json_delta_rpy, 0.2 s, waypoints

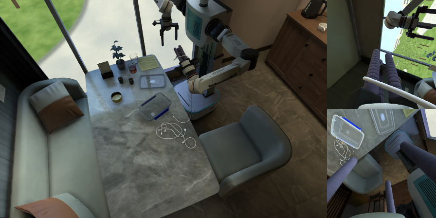R 427 79 1286, 0 0 -100, 0 -100 0, 116. L 536 385 1463, -7 -92 38, -38 -32 -86, 17. Camera 1035 1133 2218, -25 -49 -84, -86 51 -5

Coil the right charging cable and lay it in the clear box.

{"right": {"position": {"x": 0.0, "y": -0.1, "z": 0.0}, "rotation": {"roll": 0.1, "pitch": 0.0, "yaw": 0.0}}, "left": {"position": {"x": 2.9, "y": 0.6, "z": -8.1}, "rotation": {"roll": 0.3, "pitch": 18.9, "yaw": -7.8}, "grip": 0.10}}
